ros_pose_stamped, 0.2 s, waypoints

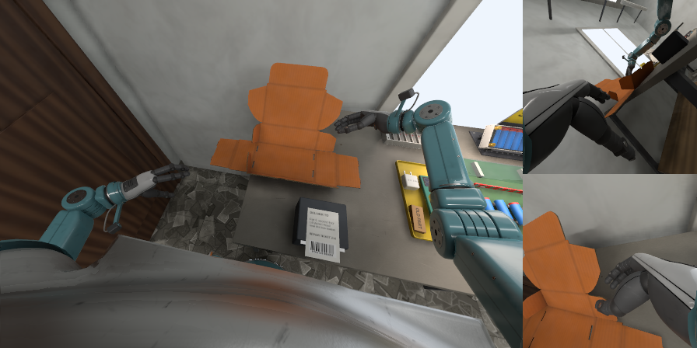R 626 -159 877, -23 86 -45, 91 2 -42, 36, tips 15 21 124, 21 72 125, 4 72 125. L 345 325 808, 46 -55 -70, -45 53 -72, 96, tips 16 12 123, 21 -104 125, 5 -107 125. Base. Camera 151 14 1303, 50 10 -86, 20 -98 0
right_pose: {position: {x: 0.6256, y: -0.1587, z: 0.8770}, orientation: {x: -0.670, y: -0.528, z: -0.209, w: 0.479}}
right_gripper: {position: 0.0359}
right_thumb: {thumb_x: 0.0154, thumb_y: 0.0213, thumb_z: 0.1241}
right_index: {index_x: 0.0211, index_y: 0.0723, index_z: 0.1249}
right_middle: {middle_x: 0.0041, middle_y: 0.0719, middle_z: 0.1253}
left_pose: {position: {x: 0.3449, y: 0.3254, z: 0.8079}, orientation: {x: -0.317, y: 0.864, z: -0.367, w: 0.132}}
left_gripper: {position: 0.0960}
left_thumb: {thumb_x: 0.0155, thumb_y: 0.0124, thumb_z: 0.1229}
left_index: {index_x: 0.0213, index_y: -0.1043, index_z: 0.1247}
left_middle: {middle_x: 0.0045, middle_y: -0.1070, middle_z: 0.1250}
base: {forward: 0.0000, left: 0.0000, turn_left: 0.000}

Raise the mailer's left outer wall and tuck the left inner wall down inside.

right_pose: {position: {x: 0.6194, y: -0.1385, z: 0.8659}, orientation: {x: -0.670, y: -0.528, z: -0.209, w: 0.479}}
right_gripper: {position: 0.0275}
right_thumb: {thumb_x: 0.0154, thumb_y: 0.0253, thumb_z: 0.1241}
right_index: {index_x: 0.0211, index_y: 0.0683, index_z: 0.1249}
right_middle: {middle_x: 0.0041, middle_y: 0.0669, middle_z: 0.1253}
left_pose: {position: {x: 0.3449, y: 0.3252, z: 0.8080}, orientation: {x: -0.317, y: 0.864, z: -0.367, w: 0.132}}
left_thumb: {thumb_x: 0.0155, thumb_y: 0.0125, thumb_z: 0.1227}
left_index: {index_x: 0.0214, index_y: -0.1061, index_z: 0.1245}
left_middle: {middle_x: 0.0044, middle_y: -0.1068, middle_z: 0.1250}
base: {forward: 0.0000, left: -0.0001, turn_left: 0.000}
